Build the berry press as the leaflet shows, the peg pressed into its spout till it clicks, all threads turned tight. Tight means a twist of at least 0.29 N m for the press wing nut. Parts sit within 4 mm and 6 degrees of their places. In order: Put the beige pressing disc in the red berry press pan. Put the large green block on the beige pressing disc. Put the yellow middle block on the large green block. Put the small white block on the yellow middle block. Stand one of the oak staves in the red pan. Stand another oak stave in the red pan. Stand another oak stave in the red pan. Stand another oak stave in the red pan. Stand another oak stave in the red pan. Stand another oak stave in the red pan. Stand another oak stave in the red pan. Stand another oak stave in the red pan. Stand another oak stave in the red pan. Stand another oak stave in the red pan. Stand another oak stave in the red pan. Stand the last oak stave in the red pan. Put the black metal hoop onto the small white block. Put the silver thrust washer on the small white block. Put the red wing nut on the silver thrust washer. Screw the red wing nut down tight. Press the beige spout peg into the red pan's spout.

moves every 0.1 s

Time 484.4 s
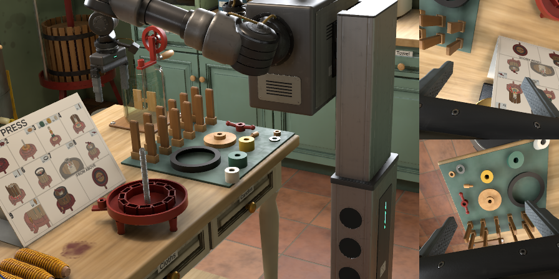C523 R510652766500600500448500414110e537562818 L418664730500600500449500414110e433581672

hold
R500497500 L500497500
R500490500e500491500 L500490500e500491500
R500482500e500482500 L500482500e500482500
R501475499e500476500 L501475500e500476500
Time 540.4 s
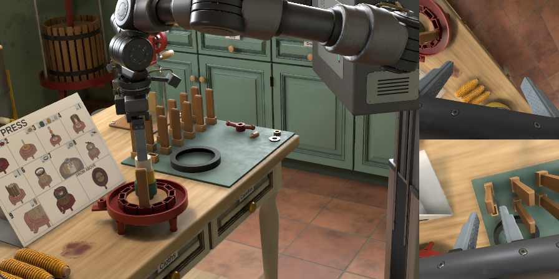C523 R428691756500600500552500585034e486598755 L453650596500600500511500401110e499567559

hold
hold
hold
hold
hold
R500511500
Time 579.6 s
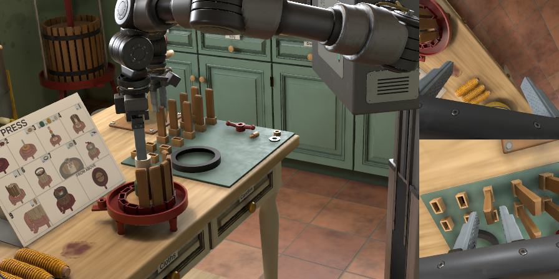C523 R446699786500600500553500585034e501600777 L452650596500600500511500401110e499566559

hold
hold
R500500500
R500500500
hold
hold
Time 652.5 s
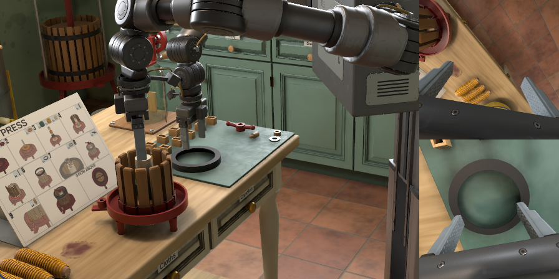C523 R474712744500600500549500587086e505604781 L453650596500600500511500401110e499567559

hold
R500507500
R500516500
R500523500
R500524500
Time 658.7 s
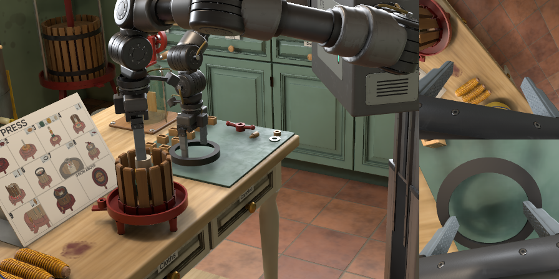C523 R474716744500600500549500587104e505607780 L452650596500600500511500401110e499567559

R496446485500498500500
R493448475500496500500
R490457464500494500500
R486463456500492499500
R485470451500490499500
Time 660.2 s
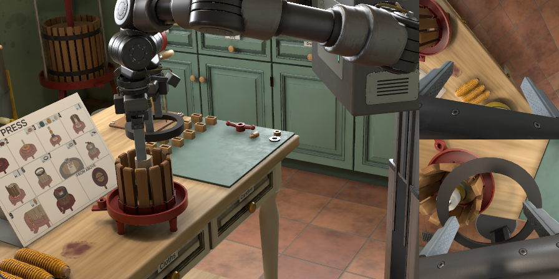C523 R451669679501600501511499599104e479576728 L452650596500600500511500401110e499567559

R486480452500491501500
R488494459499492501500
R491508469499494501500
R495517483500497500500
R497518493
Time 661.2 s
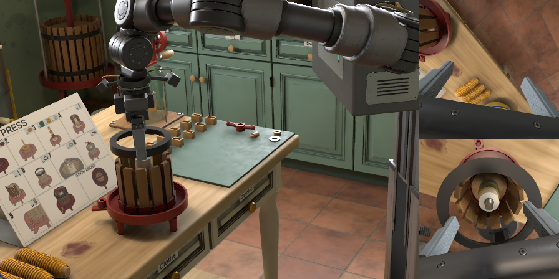C523 R444671660500600500499500600104e478580707 L452650596500600500511500401110e499567559

hold
hold
hold
R501499500
R501506500
R501514501500500501500
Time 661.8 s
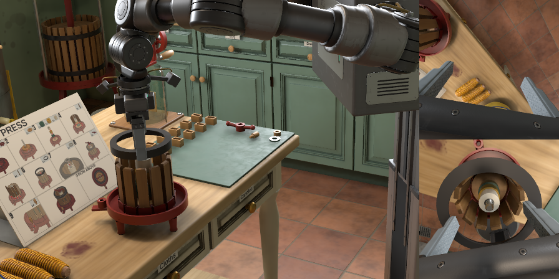C523 R444673660500600500499500600104e477581707 L453650596500600500511500401110e499567559

R500518501
R500517501
R500512500
R501509500
R501507500
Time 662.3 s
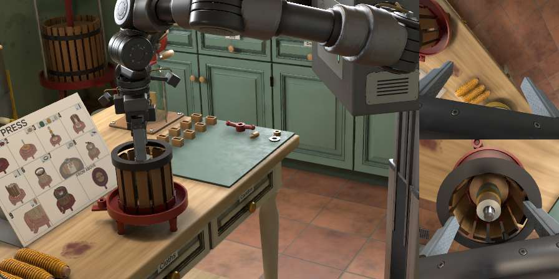C523 R444681661499600500499500600104e477586707 L452650596500600500511500401110e499567559

R501506500
R501507500
R501507500
R501505500
R500500500
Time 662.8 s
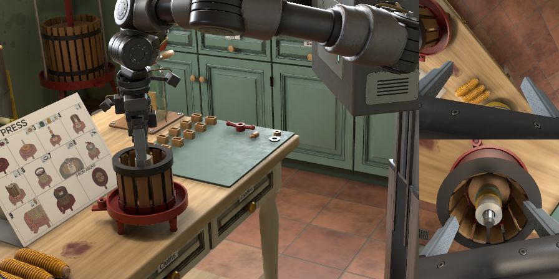C523 R444685661499600500499500600104e477589706 L452650596500600500511500401110e499567559

hold
hold
hold
hold
hold
hold
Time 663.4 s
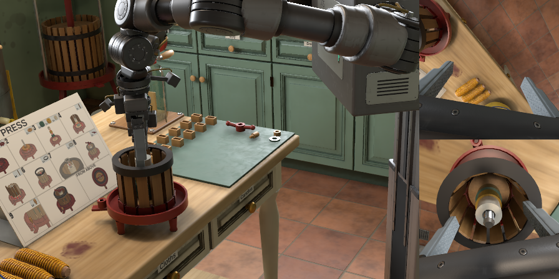C523 R444685661499600500499500600104e476589706 L452650596500600500511500401110e499567559

hold
hold
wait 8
R501499500500500500490
R501499500500500500490
R500498500500500500490
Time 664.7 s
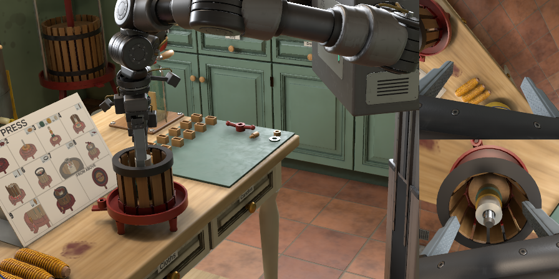C523 R444685661499600500499500600094e476589706 L452650596500600500511500401110e499567559

R500499500500500500496
R500498500
R501489500
R501477501500500500467
R504467506
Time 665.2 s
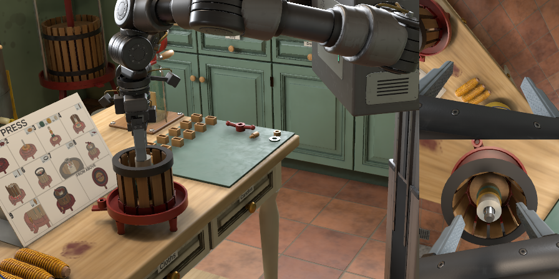C523 R444680661499600500499500600077e477586707 L452650596500600500511500401110e499567559

R510465513500499500500
R518477524500497500500e502477532
R524494534500494500500
R529509541500493499500
R531516544500493499500
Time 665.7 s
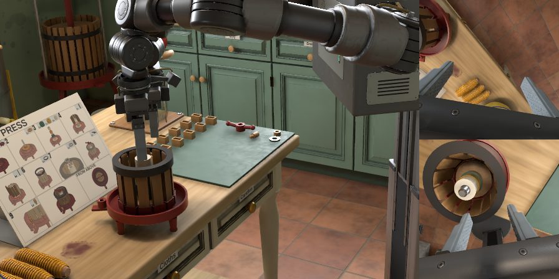C523 R454672673499600500492500600057e478578724 L453650596500600500511500401110e499567559

R533519545500493499500
R533519545500493499500
R534519545500494499500
R533520545500494500500
R533520546500493500500e513510541
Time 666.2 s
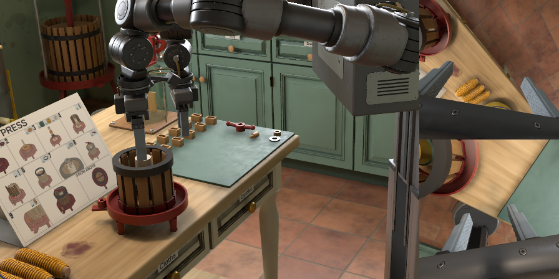C523 R472682695499600500481500598057e483583747 L453650596500600500511500401110e499567559

R533520546500493500500
R533519544500494499500
R533519544500494499500
R533519544501493500500e525522545
R533519545501493500500e531525547 Le500502500
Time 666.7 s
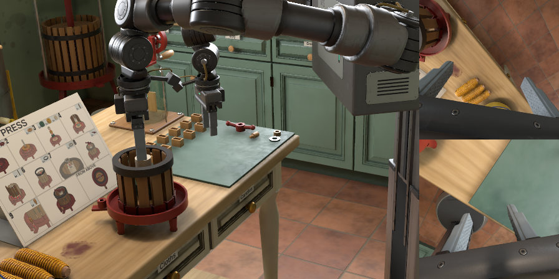C523 R490692717499600500469500595057e494591769 L452650596500600500511500401110e499567559

R532519545500493500500e534521547
R533519546500494500500e542521547
R534520545500494500500e548523546
R533519545500493500500
R532519545500493500500
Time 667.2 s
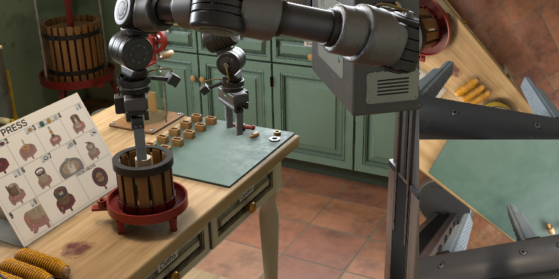C523 R507702739499600500458500591057e517602791 L453650596500600500511500401110e499567558

R533519545500494500500
R532519545501494500500
R532519545501493500500
R533519544500493500500
R533519544500493500500
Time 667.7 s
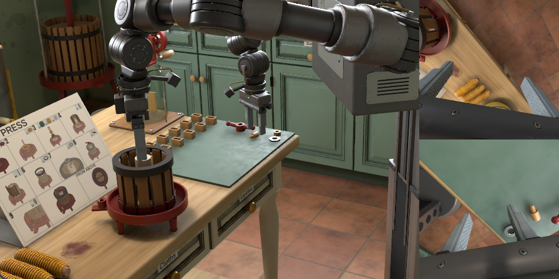C523 R525712761500600500448500585057e546603805 L453650596500600500511500401110e499567558

R531518543500494500500
R529516540500494500500
R522512531500495500500
R515508520
R507504510
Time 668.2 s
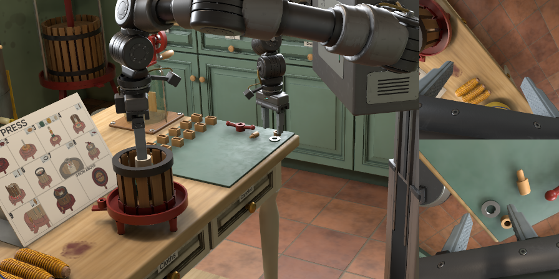C523 R538719778500600500441500581057e563600808 L453650596500600500512500401110e499567558

hold
hold
hold
hold
R500508499500499500500
R500517499
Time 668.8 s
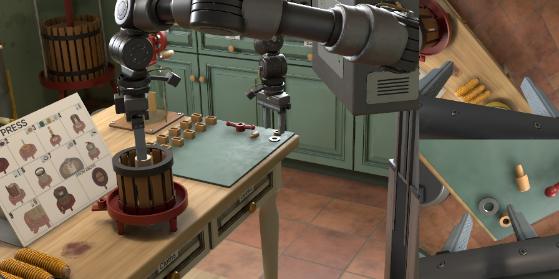C523 R539720779500600500440500580057e563600808 L453650596500600500511500401110e499567559

R500520500
R499516500500500500460
R500510499500500501460
R500504500500500501460
R501501500500500500460
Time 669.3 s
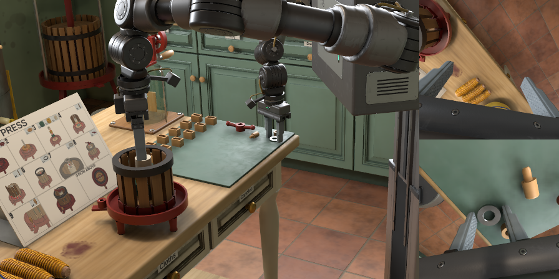C523 R539727779500600500440500580035e556603807 L452650596500600500511500401110e499567559

R500500500500500500465
hold
hold
hold
hold
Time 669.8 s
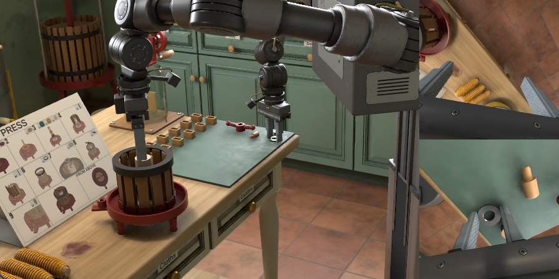C523 R539727779500600500440499580035e556603807 L453650596500600500511500401110e499567559

R498489497
R495479492500501500500
R487474481500503500500
R478476468500506500500
R470478458500507499500
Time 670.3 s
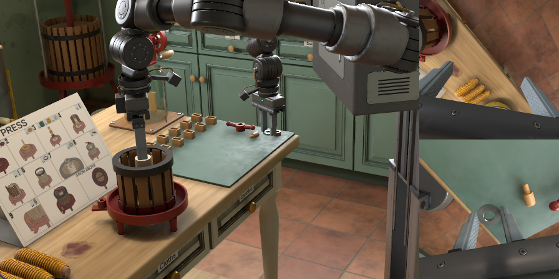C523 R532717770499600500445500583035e557602807 L453650596500600500512500401110e499567559

R466479454500507499500
R465480453500507500500e453513484
R466481454500508500500
R468481453500508500500
R467480453500508500500
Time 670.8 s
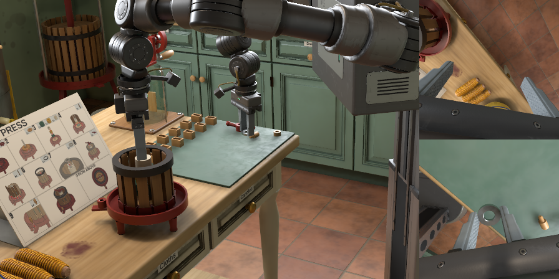C523 R514707747499600500456500590035e533607800 L453650596500600500511500401110e499567559

R467480452500508500500e441498463
R466480453500508499500
R466480454500507500500
R467480454500507500500
R467480453500508500500e455481452
